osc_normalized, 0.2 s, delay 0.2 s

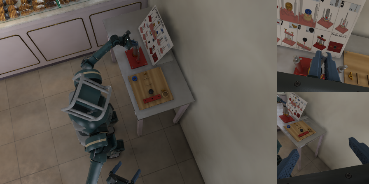R 175 -398 545, 69 60 -40, 72 -55 43, 110. L 459 522 227, 79 6 -61, 7 -100 0, 9. Base. Camera 193 -478 1819, 10 35 -93, 97 -26 1

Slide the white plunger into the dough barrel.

[0.000, 0.000, 0.000, 0.000, 0.000, 0.000, -1.00, 0.001, 0.001, -0.052, 0.000, 0.000, 0.000, 1.00, 0.000, 0.000, 0.000]
